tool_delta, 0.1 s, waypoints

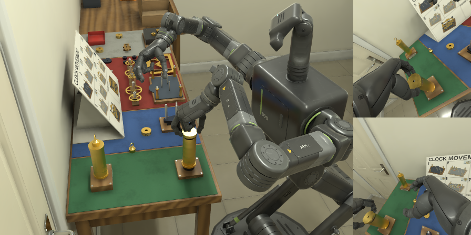R -82 706 1149, 16 64 -75, -98 0 -21, 62, tips 15 8 125, 24 85 126, 7 85 125, -10 40 66, -21 39 59. L 38 793 964, 0 100 1, 100 0 10, 42, tips 16 -17 124, 24 -74 125, 6 -73 125, -10 -43 56, -22 -41 51. Base. Camera 969, 0 61 79, 100 0 0

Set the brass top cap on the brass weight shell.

R500500500500500500501t500500500i500500500m500500500r500500499l500500499 L500500501499499500486t501479496i499511498m500510497r500500500l500500500 B500501500
